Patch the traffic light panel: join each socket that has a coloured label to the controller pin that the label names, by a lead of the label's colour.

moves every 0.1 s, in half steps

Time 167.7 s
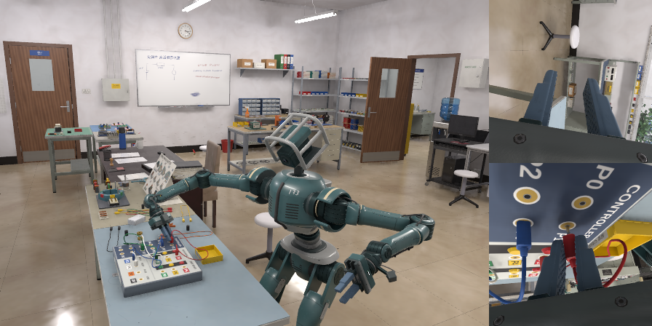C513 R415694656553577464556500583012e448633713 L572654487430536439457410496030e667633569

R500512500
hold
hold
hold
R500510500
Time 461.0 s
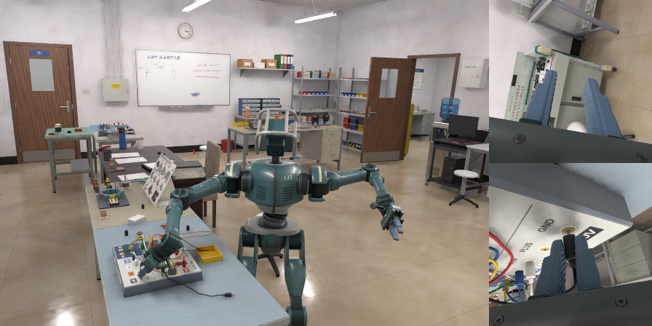C513 R400695578439576521466500406012e429636640 L658654594493536407483591536030e668620718

hold
hold
R500508500
R500514500
R499518501
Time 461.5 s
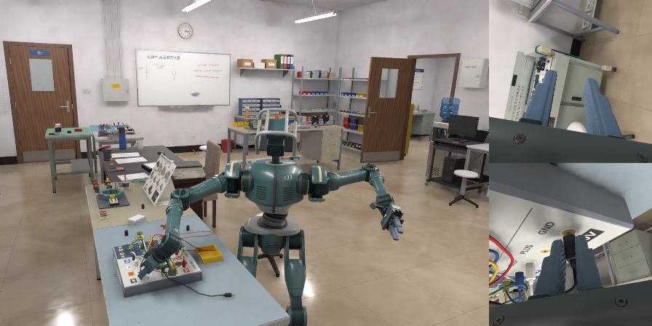C513 R400696578439576521466499406012e430637639 L659654594493536407483591536030e668620718

R499522501
R499526501
R499526501
hold
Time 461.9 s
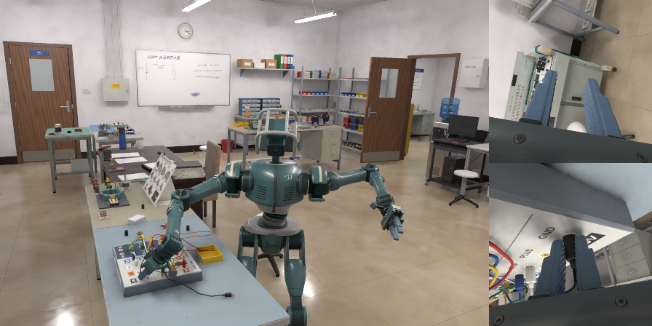C513 R400697578438576521466499406012e430638639 L659654594493536407482592536030e668620718

hold
hold
R499516501
R500508500
R500500500
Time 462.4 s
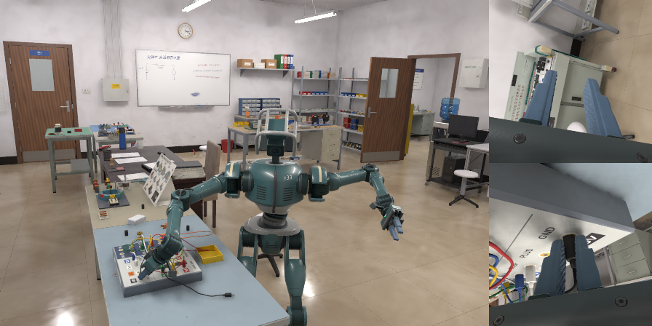C513 R400697578438576522466499406012e430638639 L658654594493536407483591536030e668621718

R500496500
R500494500
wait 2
R500498500
hold
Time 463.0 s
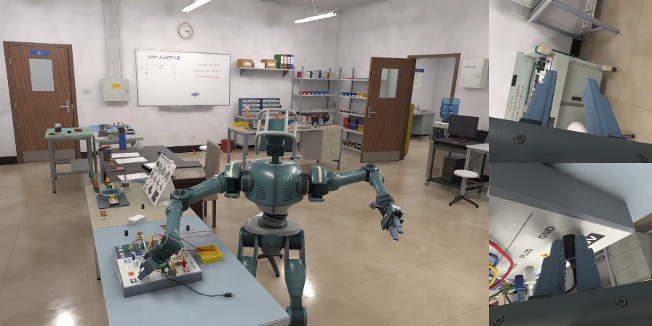C513 R400697578440577521467500406012e429637640 L658654594493536407483591537030e668620718

hold
hold
R500500500500500500500
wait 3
R500500500500500500510
R500500500500500500509
hold
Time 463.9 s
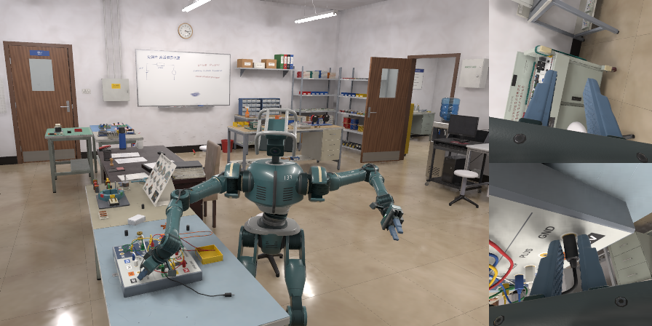C513 R400697578440577521466500406021e430637639 L658654594493536407483591536030e668620718

hold
R503496500
R514480497
R529460492500500500509
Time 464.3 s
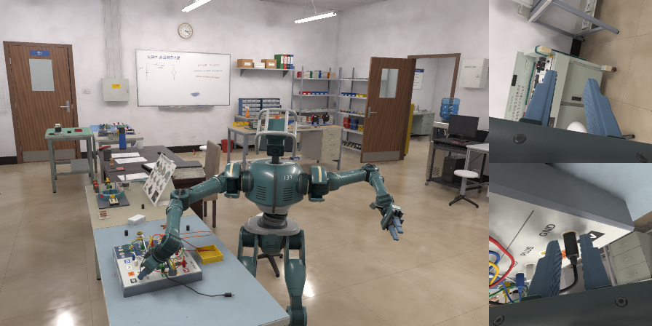C513 R401695578440577521466500406021e430636639 L658654594493536407483591536030e668620718

R549436488501498496500
R565422486502496489500
R577426487505492477500
R586440490507488466500
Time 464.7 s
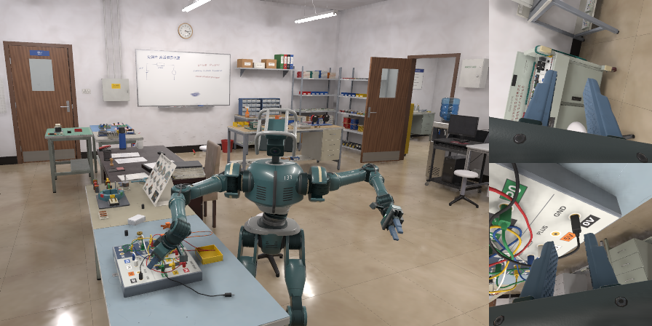C513 R414680575446581521470504405030e431630638 L658654594493536407483591536030e668620718

R593460491506488459500
R596476491505486453500
R593488491504486452500e511490491
R593494491501486449500e508490491
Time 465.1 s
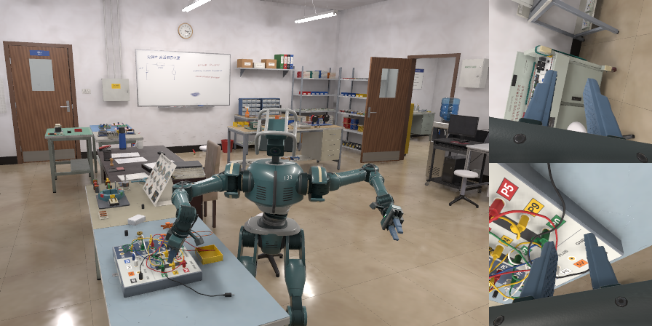C513 R434674574473594520483516403030e433627636 L658654594493536407483591536030e668620718

R590496491499486448500
R589500492499486448500
R589504492498486449500
R590506491495488449500
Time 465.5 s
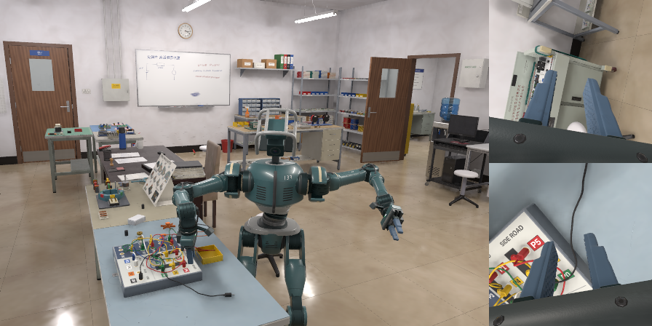C513 R454674572508598519501519402030e434629635 L658654594493536407483591536030e668620718

R590510491495488449500
R590516491494490448500
R590530491492492449500
R583546493493494452500
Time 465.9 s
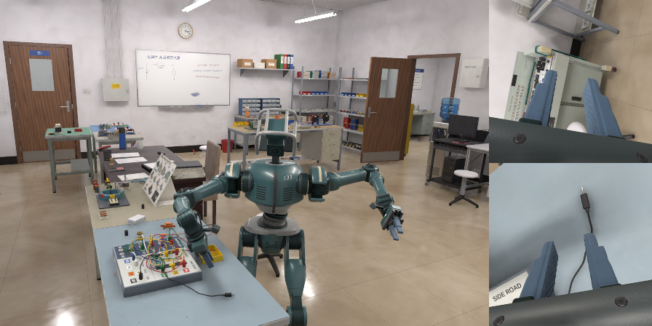C513 R473678570543589517514512402030e435636634 L658654594493536407483591536030e668620718

R571568495491494456500
R555584497492496462500
R538588500493498472500
R526578502497500483500
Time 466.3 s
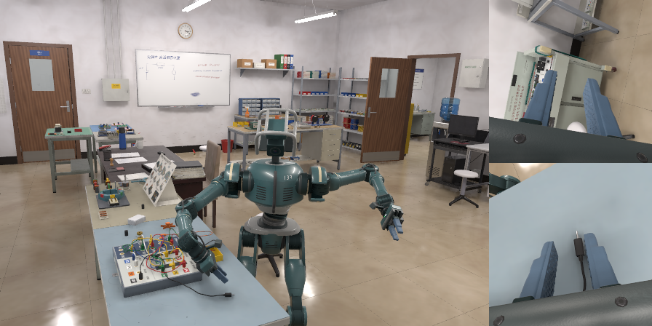C513 R486695570565575514519502402030e438650636 L658654594493536407483591537030e668620718

R514558502
R508538500
R503518500500500500500
R500506500
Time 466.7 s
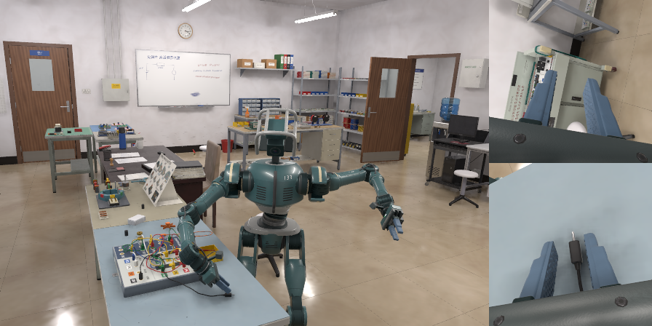C513 R488704570567573514519501402030e440654636 L658654594493536407483591537030e668620718

hold
hold
R499512499499504499500
R498524496497506497500
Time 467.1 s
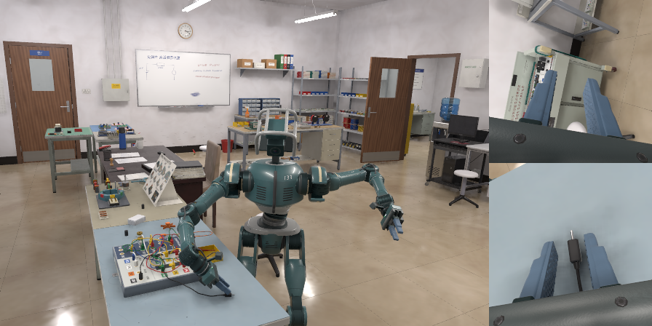C513 R488705570568572512518500402030e440655636 L658654594493536407483591536030e668620718

R500526497
R501520499
R500516500
R500514500
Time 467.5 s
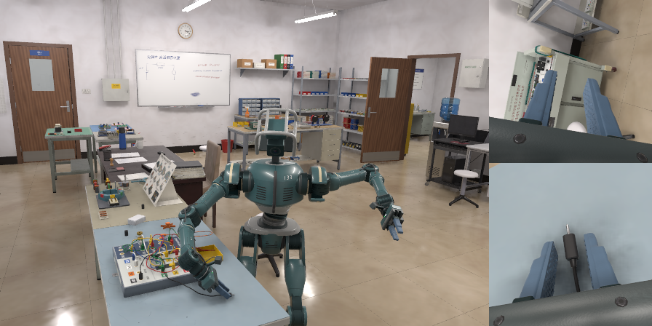C513 R488710569568572511517499401030e441657637 L658654594493536407483591536030e668620718

R500508500
hold
R500504500
hold
R500504500500500500470
hold
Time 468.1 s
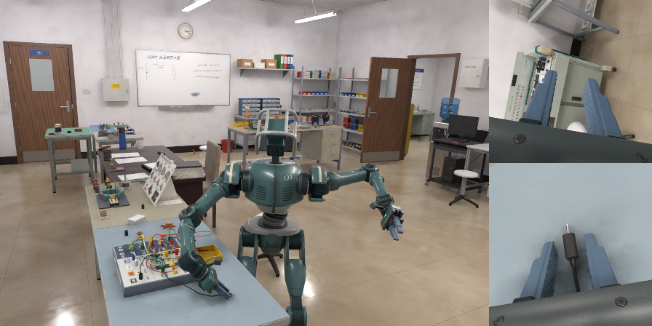C513 R488710570569572512517500401025e441657636 L658654594493536407483591536030e668620718

hold
hold
hold
hold
R501500499
